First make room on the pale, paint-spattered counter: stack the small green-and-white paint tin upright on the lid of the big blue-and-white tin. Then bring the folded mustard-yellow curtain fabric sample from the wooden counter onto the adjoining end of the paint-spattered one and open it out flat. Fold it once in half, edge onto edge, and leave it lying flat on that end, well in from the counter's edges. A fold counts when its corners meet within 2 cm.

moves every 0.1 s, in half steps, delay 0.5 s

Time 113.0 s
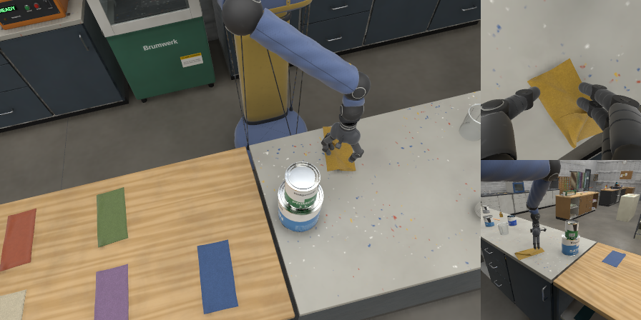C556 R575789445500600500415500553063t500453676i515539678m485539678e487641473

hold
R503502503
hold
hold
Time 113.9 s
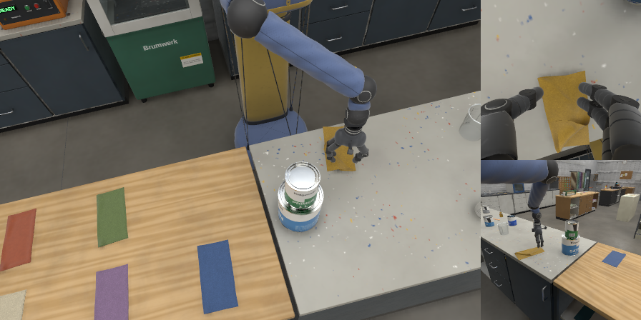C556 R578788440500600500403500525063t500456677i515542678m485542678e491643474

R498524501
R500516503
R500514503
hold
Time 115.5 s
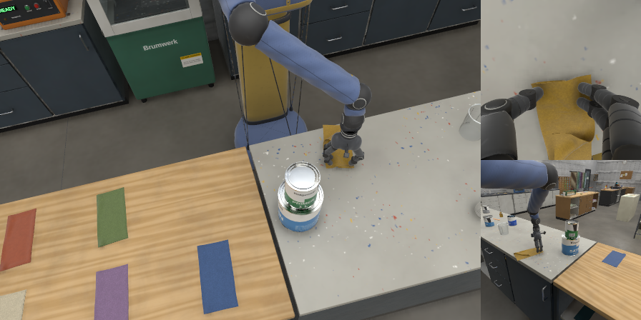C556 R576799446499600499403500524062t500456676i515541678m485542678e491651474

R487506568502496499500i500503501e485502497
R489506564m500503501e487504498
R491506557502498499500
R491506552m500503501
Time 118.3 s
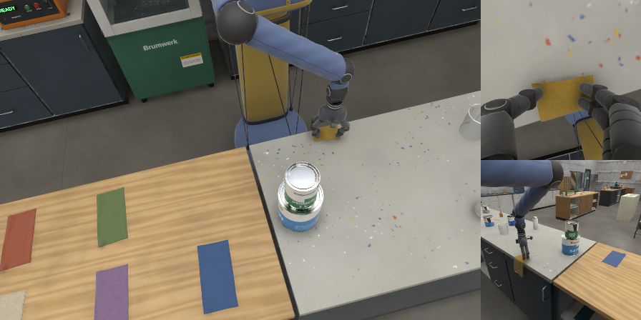C556 R569799480499600500402499518064t500457676i515543678m485543678e483648472

R508506459i500498501m500499500
R509506455
R511506451m500498500
R513506447i500498501m500499500
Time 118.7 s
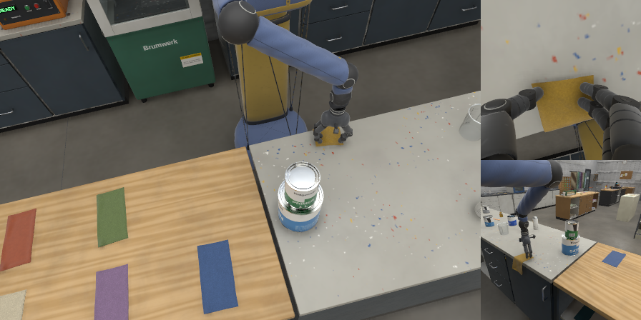C556 R570799473499600500402499519065t500456676i515544678m485544678e484648472

R513506447e517508504
R511506448
R511506448
R511506448i500499500
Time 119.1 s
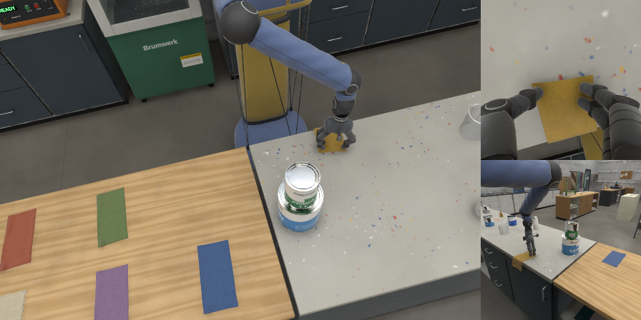C556 R572799464499600500402499519064t500456677i515543678m485543678e485648473

R511506448
R512506446e517530504
R512506446e510544505
R512506443e516544507
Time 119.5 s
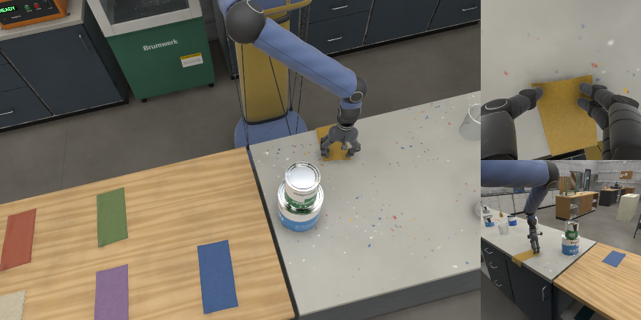C556 R575799452499600500402499519064t500456677i515542678m485542678e489649473

R512506440e530532511
R512506440t500500499
R512506440
R512504440i500501501
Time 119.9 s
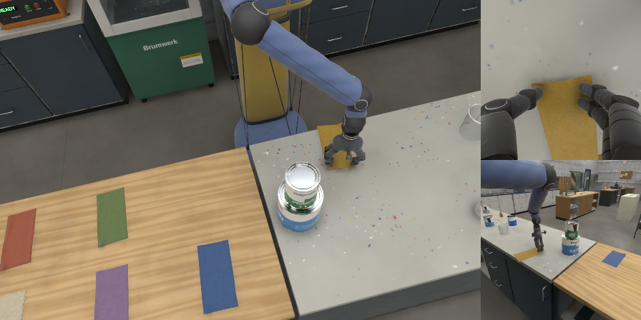C556 R578799441500600500402500519063t500456677i515542678m485542678e493651474

R514504439e542548522
R512504437t500500501e546556527
R511506438e557560533
R512506446e565560540
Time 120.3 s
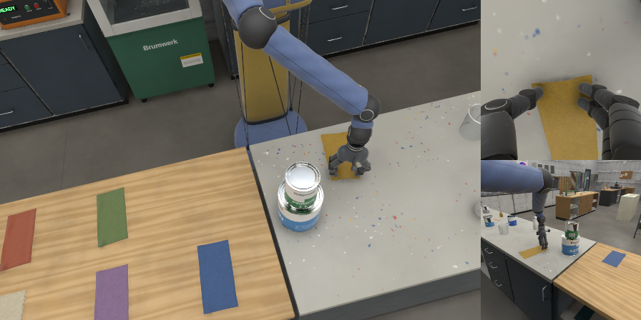C556 R580799428500600501402499519063t500456676i515541678m485542678e498656476

R509504458e565558542
R505504475e548540532
Re524524519
hold
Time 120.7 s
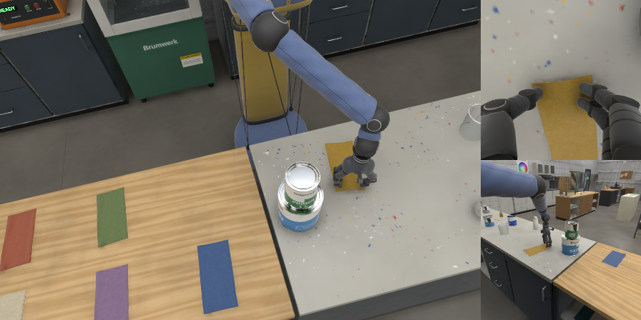C556 R583799415499600501402499519063t500456676i515542678m485542678e507663480

hold
R501490504t500499500i500499501
R501470504
R499444508i500499500
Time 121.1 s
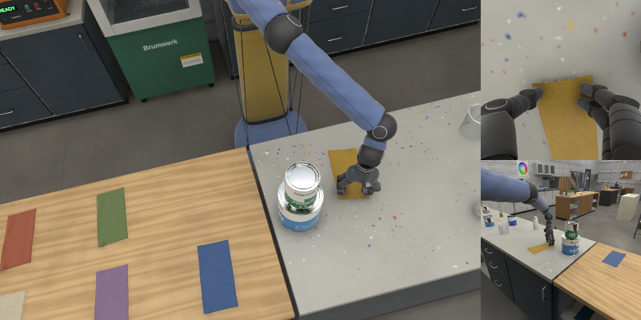C556 R584799407499600501402499519063t500457677i515543678m485542678e518671486

R496426517499500498500
R490422537i500500499
R485430563
R482440581
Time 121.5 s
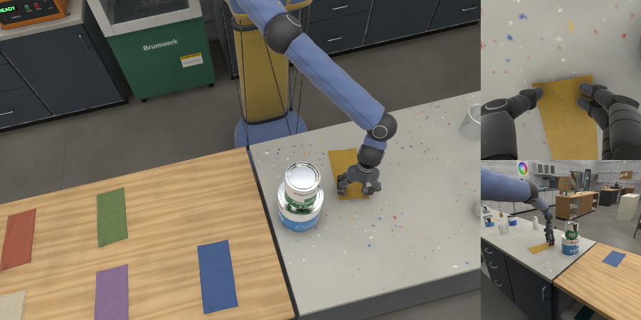C556 R584798407500600500402500519063t500456677i515543679m485542678e518671486

R484450589
R484456589
R486460583
R489470564
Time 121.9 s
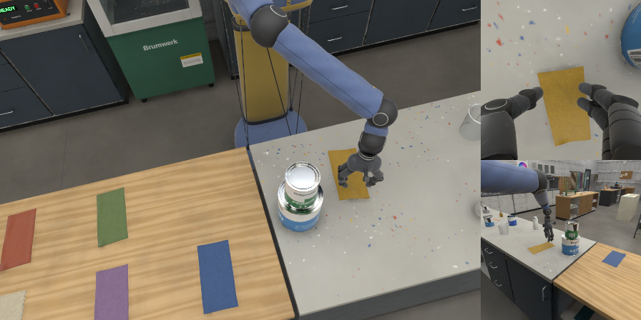C556 R583784412500600499402501519063t500456677i515542678m485542678e506657479

R493478545
R498490523
R501496510
hold
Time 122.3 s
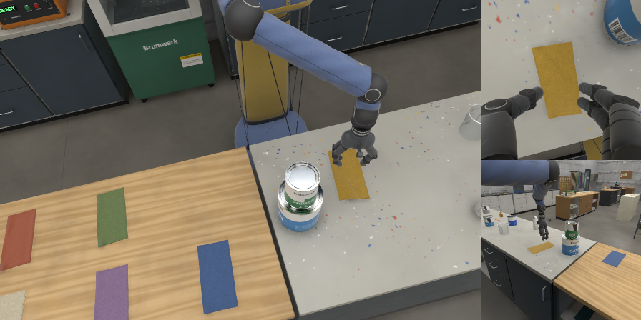C556 R580774427501600498402501519063t500456677i515542678m485542678e489645473

hold
hold
hold
hold
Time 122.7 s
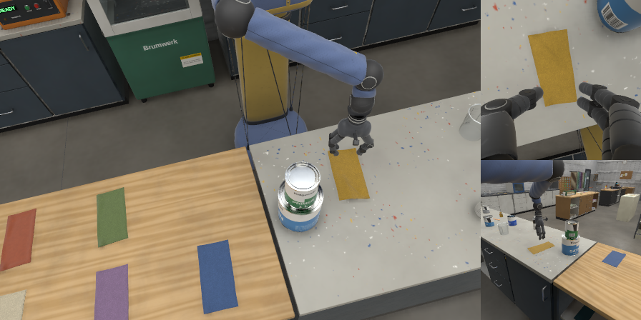C556 R577770436501600499402501519063t500456677i515542678m485542678e482642472

hold
hold
hold
hold
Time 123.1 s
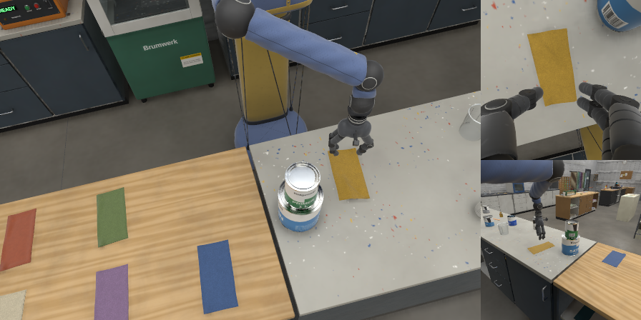C556 R577770437500600500402501519063t500456677i515542678m485542678e482642472

hold
hold
hold
hold
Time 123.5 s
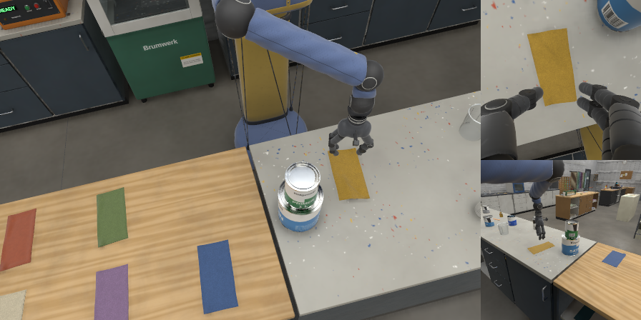C556 R577770437500600500402500519063t500456677i515542678m485542678e482642472

hold
hold
hold
hold
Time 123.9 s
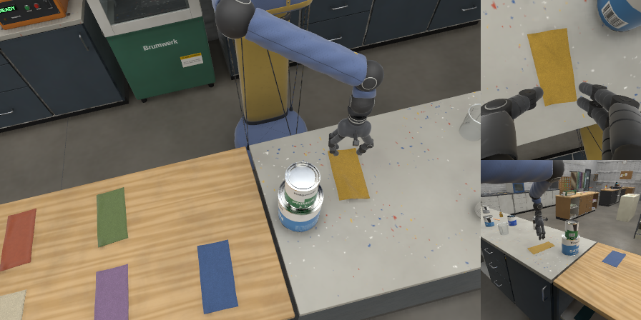C556 R577770437500600500402500519063t500456677i515542678m485542678e482642472

done
